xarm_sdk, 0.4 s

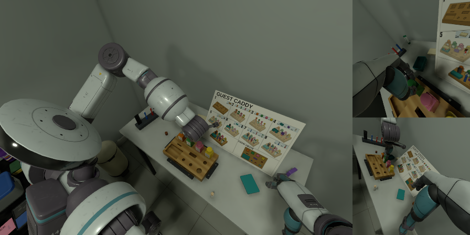R 454 -566 1064, 0 1 -100, 83 56 0, 119, tips 21 -14 152, 30 130 154, 6 130 155. L 590 -121 903, -1 0 -100, -44 -90 0, 18, tips 23 -40 152, 34 -78 154, 8 -78 154. Camera 221 -454 1634, 45 50 -74, 63 -76 -13
right.set_servo_cartesian([453.9, -565.9, 1064.1, 179.9, -0.4, 123.8])
right.set_gripper_position(850)
right.move_thumb(21.3, -13.6, 151.9)
right.move_index(29.9, 129.6, 153.6)
right.move_middle(5.8, 130.3, 154.5)
left.set_servo_cartesian([590.1, -120.8, 903.3, 180.0, 0.7, -26.1])
left.set_gripper_position(126)
left.move_thumb(22.8, -40.3, 152.1)
left.move_index(33.5, -78.2, 153.9)
left.move_middle(8.2, -78.3, 153.9)

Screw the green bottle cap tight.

right.set_servo_cartesian([453.3, -565.8, 1064.3, 180.0, -0.4, 123.8])
right.move_thumb(21.2, -13.5, 151.9)
right.move_index(30.0, 129.5, 153.6)
left.set_servo_cartesian([588.9, -120.3, 902.5, 179.7, -0.2, -72.2])
left.set_gripper_position(20)
left.move_thumb(23.6, -56.9, 146.9)
left.move_index(32.4, -70.3, 151.5)
left.move_middle(8.0, -70.3, 151.0)
